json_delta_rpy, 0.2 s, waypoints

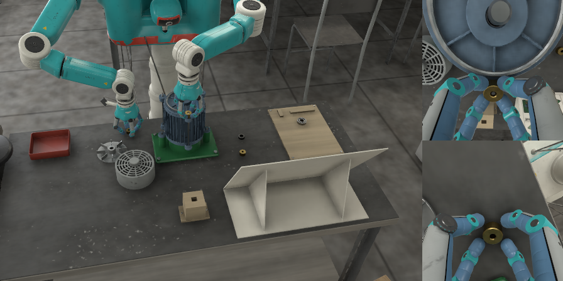R 362 -171 13, 0 0 -100, -26 97 0, 32, tips 0 -22 123, 22 0 123, 0 23 123, -22 0 123. L 540 18 217, -1 0 -100, -74 67 0, 17, tips 0 17 123, 15 0 123, 0 -14 123, -15 0 123. Base. Camera 1606 -150 1118, -71 16 -69, 19 98 4

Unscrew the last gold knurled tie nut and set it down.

{"right": {"position": {"x": 0.1, "y": -0.4, "z": -0.2}, "rotation": {"roll": -0.3, "pitch": 0.2, "yaw": -0.1}, "thumb": {"thumb_x": 0.0, "thumb_y": 1.0, "thumb_z": 0.1}, "index": {"index_x": 0.4, "index_y": 0.0, "index_z": 0.0}, "middle": {"middle_x": 0.0, "middle_y": -0.8, "middle_z": 0.5}, "ring": {"ring_x": -0.2, "ring_y": 0.0, "ring_z": 0.0}}, "left": {"position": {"x": -0.1, "y": -0.1, "z": 0.9}, "grip": 0.02, "thumb": {"thumb_x": 0.0, "thumb_y": -9.4, "thumb_z": -4.5}, "index": {"index_x": -12.9, "index_y": 0.0, "index_z": -6.5}, "middle": {"middle_x": 0.0, "middle_y": 11.8, "middle_z": -6.1}, "ring": {"ring_x": 13.6, "ring_y": 0.0, "ring_z": -6.6}}}
